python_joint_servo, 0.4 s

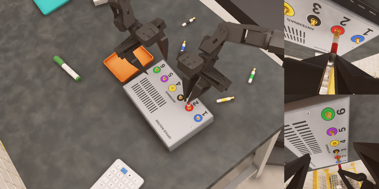R joints 25 37 68 33 67 -80, 520 -143 111, -5 52 -85, -100 -7 1, 66. L joints 58 61 31 -43 74 77, 510 -5 99, 69 14 -71, -20 98 0, 7. Camera 708 358 916, -11 -48 -87, -83 53 -18
right.servo_j([0.439, 0.649, 1.187, 0.568, 1.163, -1.388])
right.gripper.move(0.066)
left.servo_j([1.020, 1.062, 0.544, -0.754, 1.298, 1.340])
left.gripper.move(0.007)

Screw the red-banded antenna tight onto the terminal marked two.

right.gripper.move(0.065)
left.servo_j([0.993, 0.871, 0.916, -0.759, 0.987, 1.256])
left.gripper.move(0.003)
